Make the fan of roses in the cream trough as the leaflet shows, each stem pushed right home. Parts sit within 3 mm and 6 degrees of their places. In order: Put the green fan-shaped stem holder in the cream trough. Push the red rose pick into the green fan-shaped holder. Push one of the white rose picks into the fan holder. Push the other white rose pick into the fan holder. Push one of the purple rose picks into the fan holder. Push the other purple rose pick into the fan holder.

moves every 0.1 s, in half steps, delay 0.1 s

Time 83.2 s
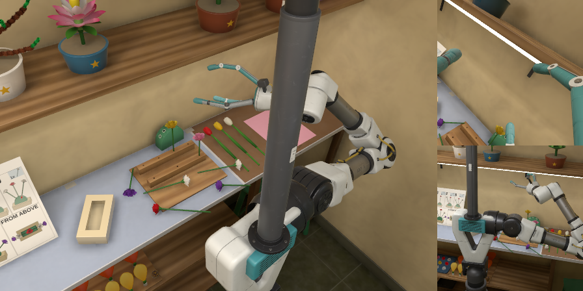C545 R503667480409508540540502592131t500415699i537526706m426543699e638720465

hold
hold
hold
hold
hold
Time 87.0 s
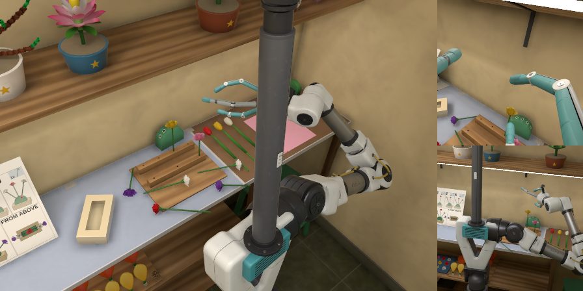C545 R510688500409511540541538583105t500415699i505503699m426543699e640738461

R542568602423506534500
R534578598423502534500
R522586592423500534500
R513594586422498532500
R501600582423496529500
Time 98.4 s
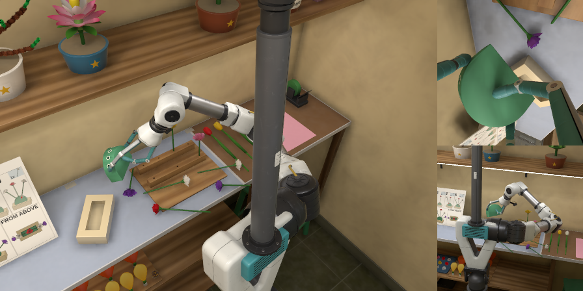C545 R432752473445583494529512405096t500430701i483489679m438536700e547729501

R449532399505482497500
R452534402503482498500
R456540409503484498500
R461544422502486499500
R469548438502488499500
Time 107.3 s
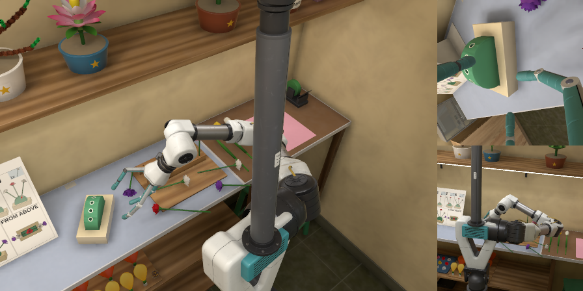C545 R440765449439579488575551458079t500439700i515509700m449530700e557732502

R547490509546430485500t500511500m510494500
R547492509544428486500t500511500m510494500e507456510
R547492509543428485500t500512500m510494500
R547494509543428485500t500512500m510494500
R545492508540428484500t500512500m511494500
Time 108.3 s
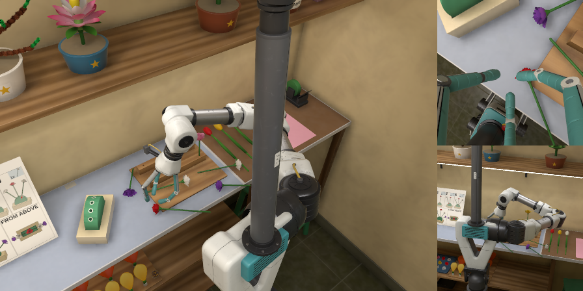C545 R462764454470595494566526570026t500480700i515509700m482511700e555716505

R543506506536426482500t500502500i500500499m501499500
R541512506535430483500t500508498i495497497m509495497
R536516507533434484500t500497502i509505504m495503503
R531522506530442484500t500497501i507504503m496502502
R523526506526450485500
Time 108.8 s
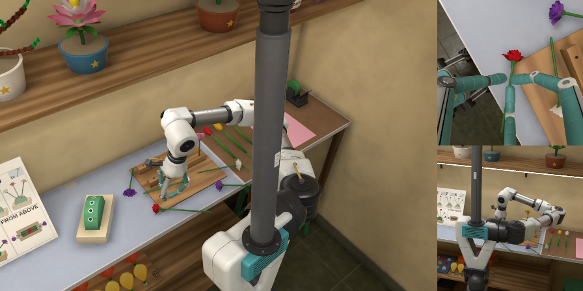C545 R471767457481598506524499597015t500485699i511506698m488507699e553712505

R515532504520460486500
R509536506512470489500
R504528502507480493500e503502501
hold
hold
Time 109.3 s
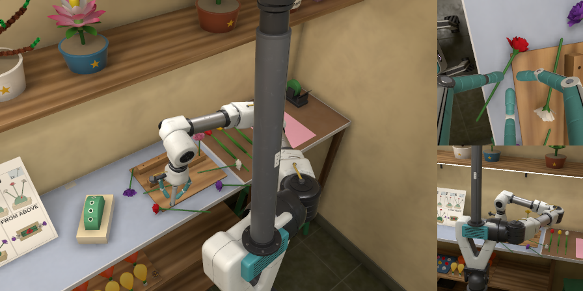C545 R474774459487598513499487599022t500483699i515509700m485509700e551712505

R501498497
hold
hold
R495512496501502497500
R490528492501504497500
R488542494
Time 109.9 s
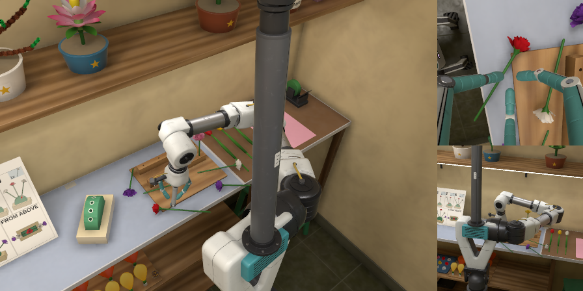C545 R474774459487598513498486599022t500483699i515509700m485509700e551712505

R488546496501502497500
R491544501
R494542502
R494534502
R497528499
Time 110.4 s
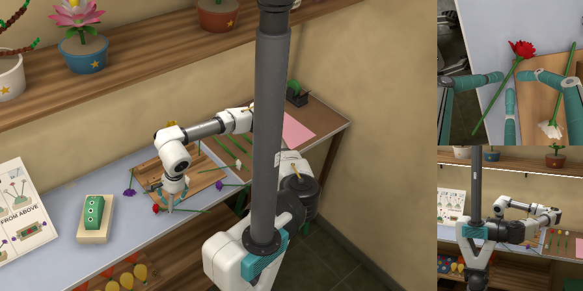C545 R472784459490599514499486599022t500483699i515509700m485509700e549717504

hold
R499508498
hold
hold
hold
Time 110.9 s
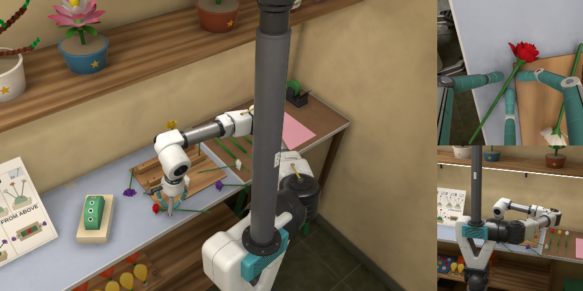C545 R472788459489598514499486599022t500483699i515509700m485509700e549719503

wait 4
Rt500507499
hold
R499500498t500507499
Rt500507498
Rt500507498
Rt500507498
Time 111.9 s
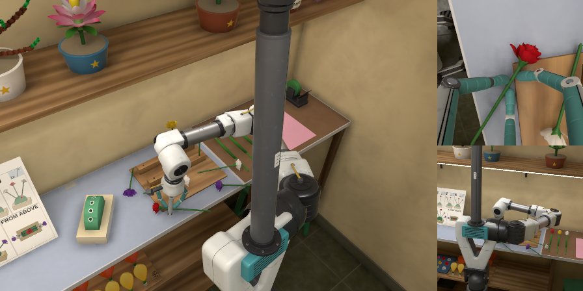C545 R471788459489598514499486599015t500493697i515509699m485509700e549719503

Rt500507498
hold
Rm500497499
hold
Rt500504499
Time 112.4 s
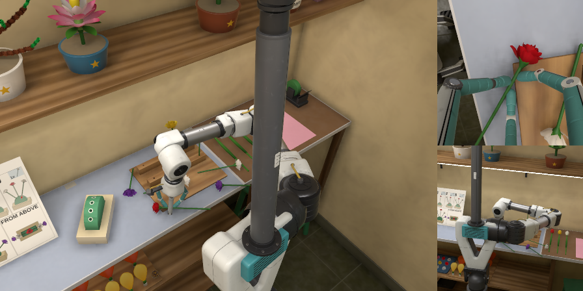C545 R471788459489598514499486599014t500495697i515509699m485511699e549719503

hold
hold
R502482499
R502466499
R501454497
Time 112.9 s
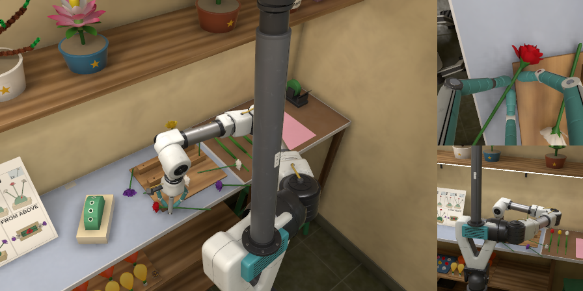C545 R472786459489599514499486599015t500495697i515511700m485510699e549718504

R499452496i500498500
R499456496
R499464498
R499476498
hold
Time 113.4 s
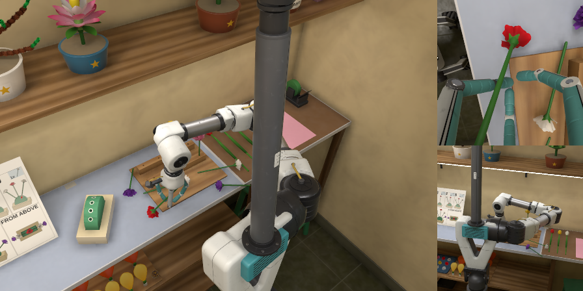C545 R472778459489598514499486599011t500499696i515509700m485508699e548714504

hold
hold
Rt500493503i504502500m503499501
hold
Rm503499501
Rt500498501m504498500
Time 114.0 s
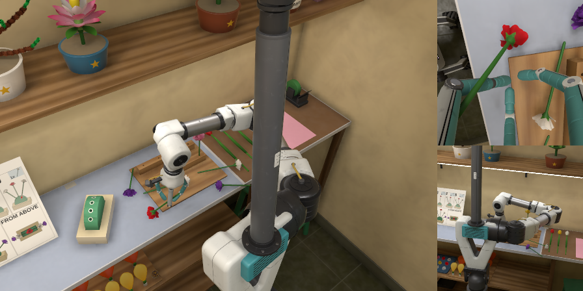C545 R471777459490599514499486599016t500493699i519511700m487507700e548714504

Rm505498500
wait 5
R501498497
hold
hold
R500494490
R499488481
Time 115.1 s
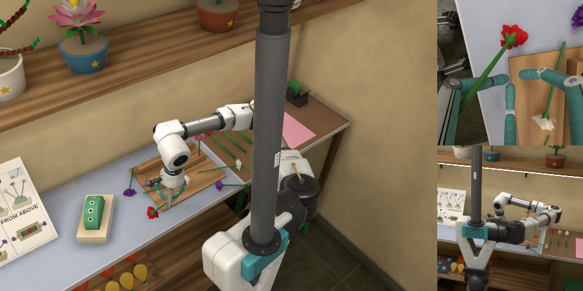C545 R472777459490599514499486599014t500491700i519511700m492505700e548714504

R497482471
R496478466
R495474465
R496472466
R496472469
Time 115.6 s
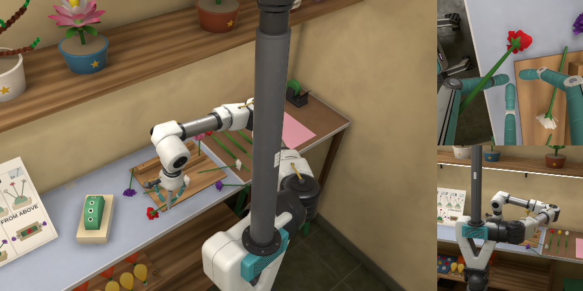C545 R471774454489598514499486599014t500491700i519511700m492505700e543712503

R496474473
R496474476
R496476481
R498478487e494482499
R499482491e500478500
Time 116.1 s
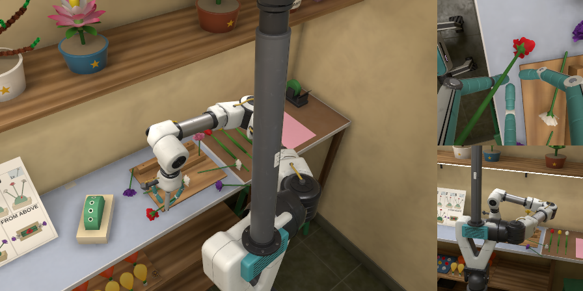C545 R470769449489598514499486599014t500491700i519511700m492505700e538709502

R498488494e504482502
hold
hold
hold
R501498497i504502500
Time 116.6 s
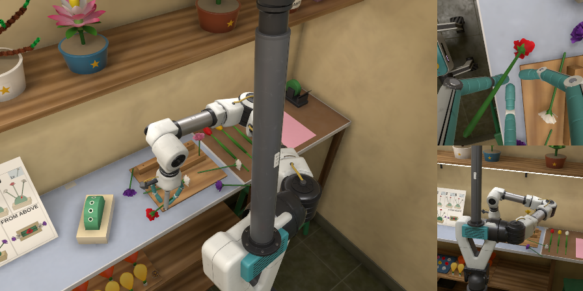C545 R470767449490599514499486599014t500491700i519511700m492505700e538707502

hold
Ri504502500
Ri504503500
Ri504503500
Ri504503500
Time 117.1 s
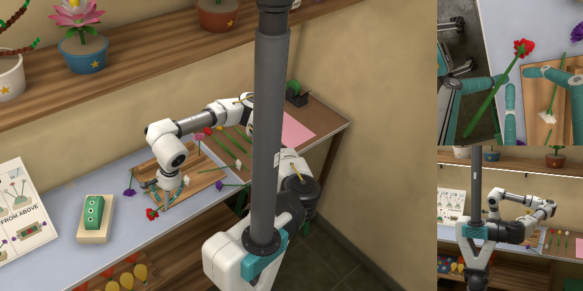C545 R470767449490599514499486599019t500491700i526515700m492505700e538707502

Ri504502500
Ri504502500
Ri504502500
Ri504502500
hold
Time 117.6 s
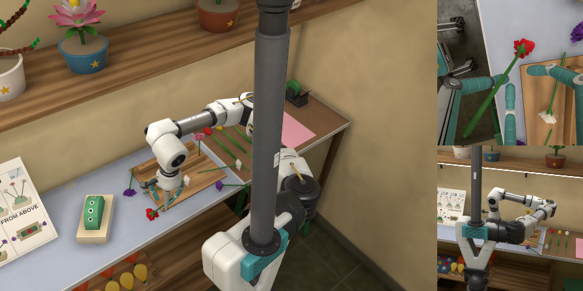C545 R470767449490599514499486599023t500491700i531518700m492505700e538707502

hold
R505500494
R511500488
R516502484
R516502481
R512502479
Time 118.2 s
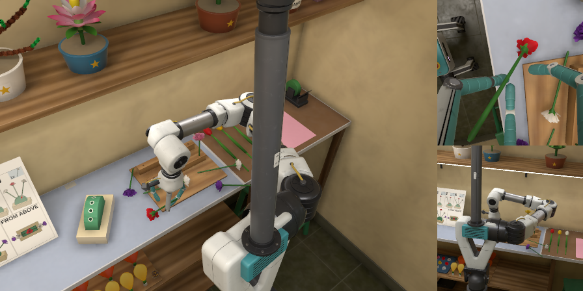C545 R472767447489598514499486599024t500491700i533519700m492505700e538707502

R507502478
R498500477
R492500479
R487498485
R484498491
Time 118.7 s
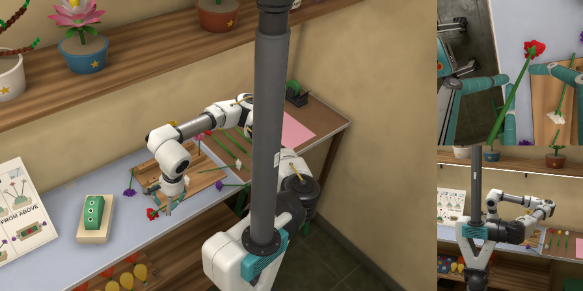C545 R472768443489599514499486599024t500491700i533519700m492505700e536707501

R484496499
R487496502
R491496501
hold
hold
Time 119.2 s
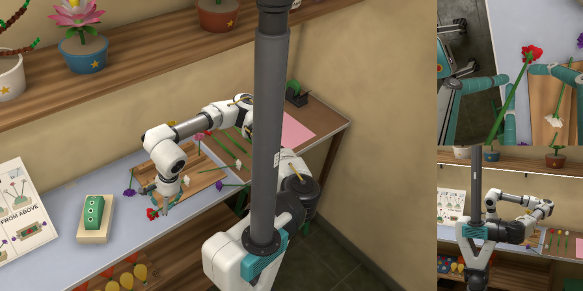C545 R470768444490599514499486599024t500491700i533519700m492505700e534707501

R499498498
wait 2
R496496501
R492496506
R488496508
R491496508
R493496505
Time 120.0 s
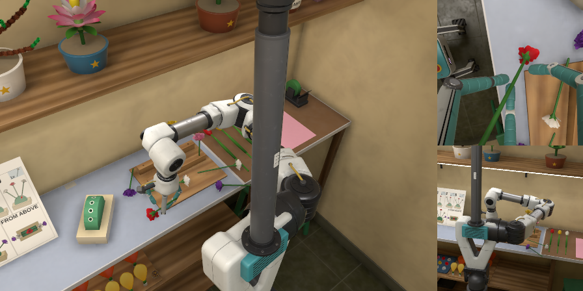C545 R468767445490599514499486599024t500491700i533519700m492505700e534707501

hold
hold
hold
Rt500502500i496498500m502498500
Ri498499501
hold
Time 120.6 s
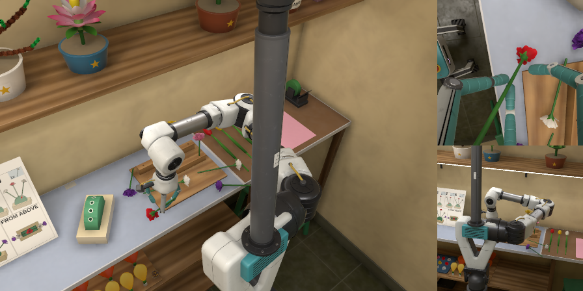C545 R468767446490599514499486599021t500493700i531518700m493504700e534707501

Ri498499501
Ri498499501
hold
Ri497499501
Ri497498500
Ri496498500
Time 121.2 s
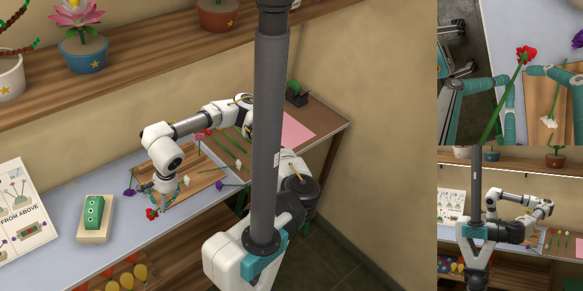C545 R468767446490599514499486599018t500493700i528516702m494503700e534707501

Ri496498500
Ri497498500
Ri496498500
Ri496498500
Ri496498500
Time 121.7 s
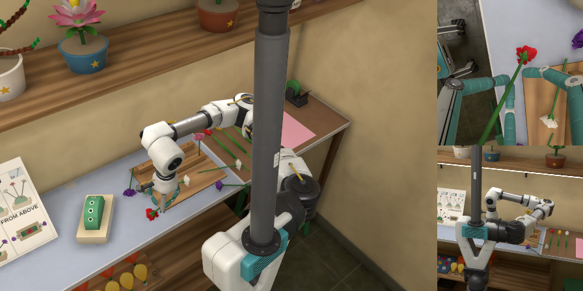C545 R468767446490599514499486599014t500493700i523513702m494503700e534707501

Ri496497499
Ri496497499
Ri496497499
Ri496498500
Ri496498500
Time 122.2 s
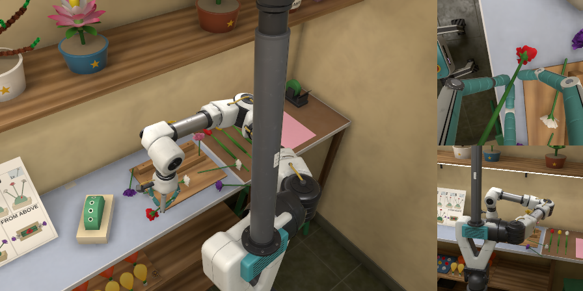C545 R468767446490599514499486599009t500493700i516509701m494503700e534707501

Ri496498500
Ri496498499
Ri496497499
Ri496497499
Ri495497498m501500499
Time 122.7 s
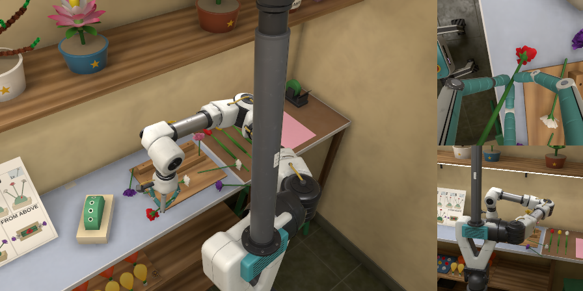C545 R468767446490599514499486599005t500493700i510506701m494503700e534707501

Rt500501499m501501499
Rt500502499i495498498m502502499
Rt500503499m503502499
Ri496498499m504500499
R501500497i497497499
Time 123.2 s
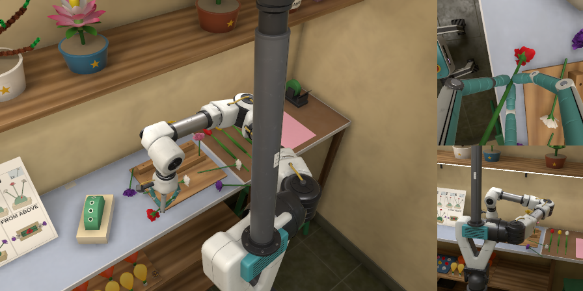C545 R468767446489599514499486599004t500494699i509506700m494505700e534707501

R508502502499494506500t500501500m502497499
R516508506499486513500
R526512509499480520500
R531518513497476524500
R532520514497474527500
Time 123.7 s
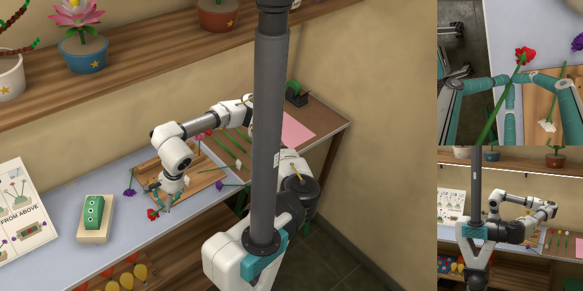C545 R470769447481597512492486599003t500493700i508505699m493503699e540708503

R533524516498472528500
R533526516498472528500
R531528517499472527500
R524530517499472530500
R515532519499474530500
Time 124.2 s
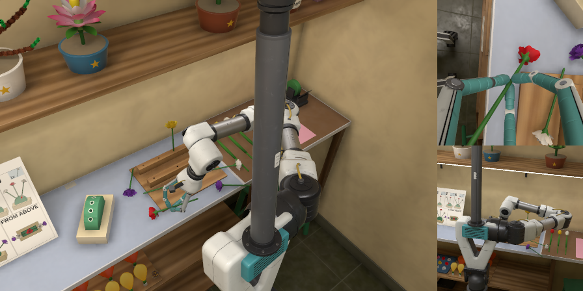C545 R475774450460592504476485596004t500493700i508504699m493503700e567715505

R502526513500480524500
R486520507498486518500
R474514501499492513500
R470510499
R474504498
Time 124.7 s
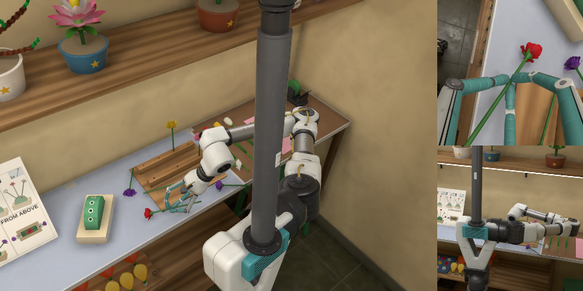C545 R473778452446584498467481593004t500492700i509504699m493504700e585720503

R478500496499500503500
hold
hold
hold
hold
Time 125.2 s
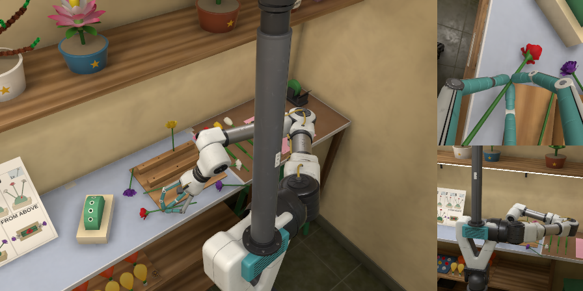C545 R470778452445584498467481593004t500492700i509504699m493504700e583721503

R499506498
R499514498501500502500
R498522497499502503500
R498526497501502504500
R498526497
R498526497501500504500
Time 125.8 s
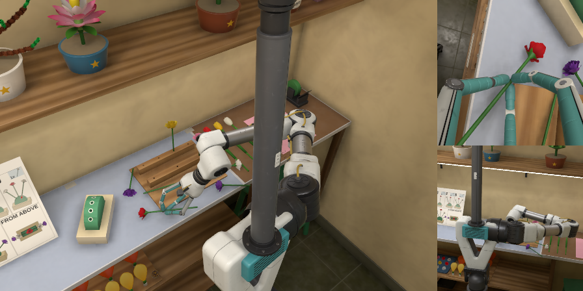C545 R469782452444583498468481593005t500492700i508503699m492505700e584724502

R497522499
R499520498499500503500
R498514497499500503500e514500495
R498512497
hold
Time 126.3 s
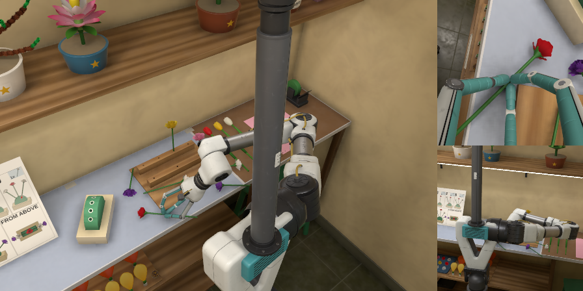C545 R469787452442581498469480593003t500493700i506503699m493505700e586725501

Rt500503499
hold
Rt500504499
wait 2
Rt500500499m501499500
Rt500499500i500499500m500499500
Rt500499500i501500500m499500500
R499500498t500499500i502501500m498501500
Rt500498500i503502500m497501500
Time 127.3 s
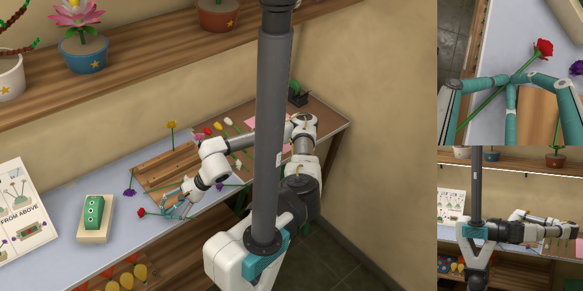C545 R469787452441581498469480593004t500491700i507503698m493505700e586725501

R499496498t500497500i503502500m497502500
R501480497501502497500t500490500i508506501m493503500
R501462497501506494500t500493500i506505501
R492448496499518481500i503503501
R481442494496530466500
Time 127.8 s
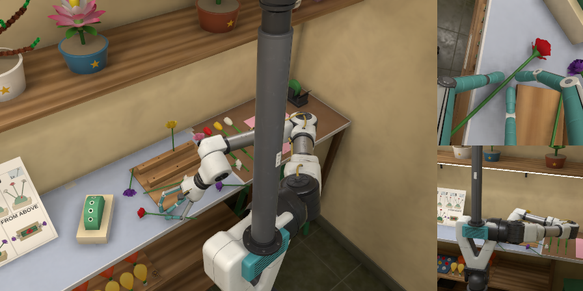C545 R469784453443582499470481594022t500482700i515509699m486509700e582723503

R465446492495538455500
R457458491496542449500
R455468492497540451500
R460476491498536455500
R467482494499530464500
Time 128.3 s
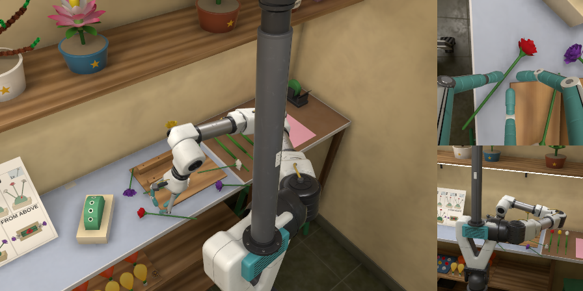C545 R464776452473596507492490599022t500482700i515509700m485509700e547717503

R474486494499524471500
R483492497500516483500
hold
R499498498501502497500
hold
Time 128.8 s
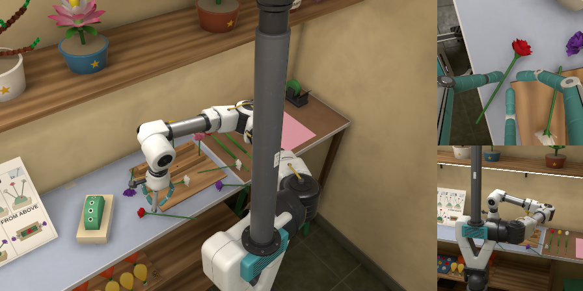C545 R460774452490599509504491600022t500482700i515509700m485509700e536714501

hold
hold
R493512497
R490526500
R490540500
R491544501
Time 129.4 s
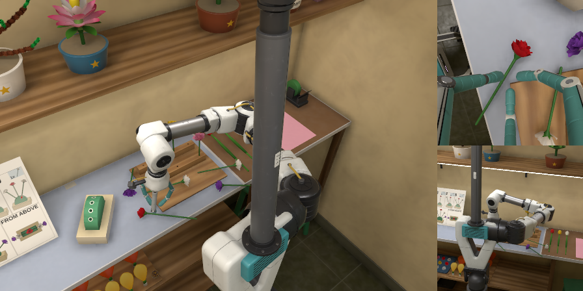C545 R459777452490599509504491600022t500482700i515509700m485509700e535716500

R494544502
R494540502
R496534501
R497526499
R499516498
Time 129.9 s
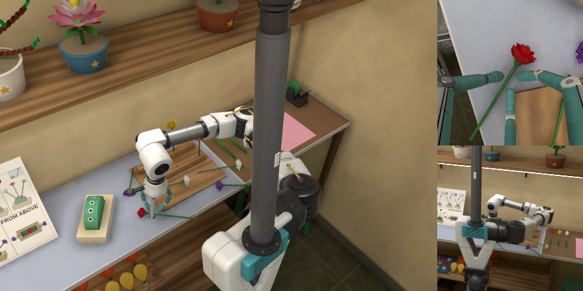C545 R458786453490599509504491600022t500482700i515509700m485509700e536720500

hold
hold
hold
hold
Rt500508498
hold
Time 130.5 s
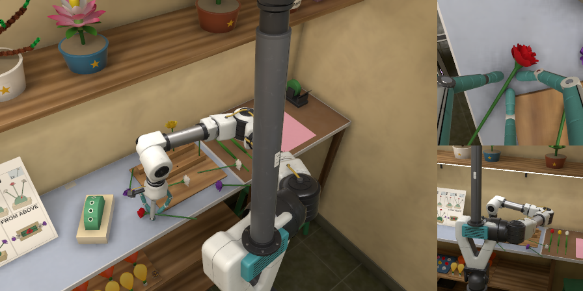C545 R458788453490599509504491600021t500485699i515509700m485509700e536721500

Rt500507498
Rt500506499
Rt500506499
Rt500506499
Rt500506498
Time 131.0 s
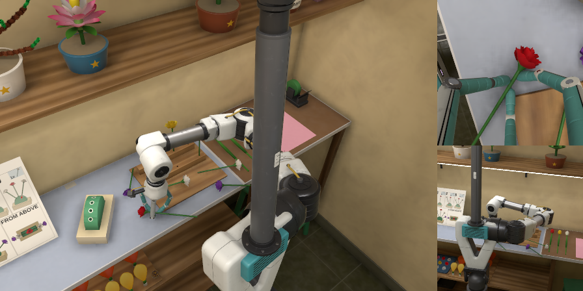C545 R458788453490599509504491600015t500494697i515509700m485510700e536721500

Rm500499500
Ri500498500m500498500
Rt500503499i500497499
hold
Ri500498499
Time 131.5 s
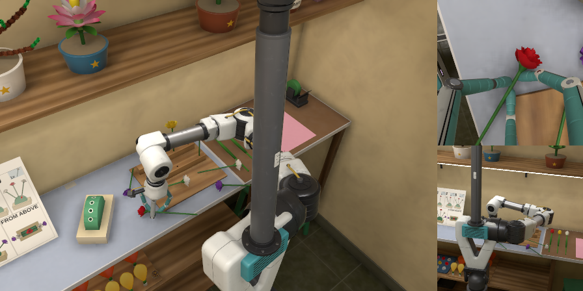C545 R458787453490599509504491600012t500498696i515508699m485509700e536721500

Rt500502499i500501500
hold
Rt500505499
hold
Rt500504499
